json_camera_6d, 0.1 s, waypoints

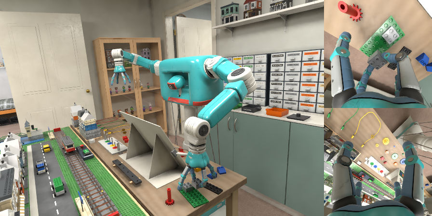R -309 -191 1505, 8 97 21, 57 13 -81, 126, tips 0 -73 123, 72 0 123, 0 72 123, -72 0 123. L 133 276 744, 5 97 23, -42 -19 89, 25, tips 0 19 122, 76 0 121, 0 -19 122, -76 0 121. Base. Camera 1269, -8 -97 -22
{"right": {"position": [-0.309, -0.191, 1.505], "rotation": [0.819, -0.184, 0.543, 0.568, 0.126, -0.814], "gripper": 0.126, "thumb": [0.000, -0.073, 0.123], "index": [0.072, 0.000, 0.123], "middle": [0.000, 0.072, 0.123], "ring": [-0.072, 0.000, 0.123]}, "left": {"position": [0.133, 0.276, 0.744], "rotation": [-0.908, 0.140, -0.394, -0.415, -0.188, 0.890], "gripper": 0.025, "thumb": [0.000, 0.019, 0.122], "index": [0.076, 0.000, 0.121], "middle": [0.000, -0.019, 0.122], "ring": [-0.076, 0.000, 0.121]}, "base": [0.000, 0.000, 0.000]}

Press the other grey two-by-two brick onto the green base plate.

{"right": {"position": [-0.308, -0.190, 1.505], "rotation": [0.821, -0.186, 0.540, 0.566, 0.136, -0.813], "gripper": 0.126, "thumb": [0.000, -0.073, 0.123], "index": [0.072, 0.000, 0.123], "middle": [0.000, 0.072, 0.123], "ring": [-0.072, 0.000, 0.123]}, "left": {"position": [0.129, 0.291, 0.740], "rotation": [-0.911, 0.131, -0.391, -0.410, -0.183, 0.894], "gripper": 0.011, "thumb": [0.000, -0.003, 0.109], "index": [0.076, 0.000, 0.122], "middle": [0.000, 0.011, 0.102], "ring": [-0.075, 0.000, 0.122]}, "base": [0.000, 0.000, 0.000]}
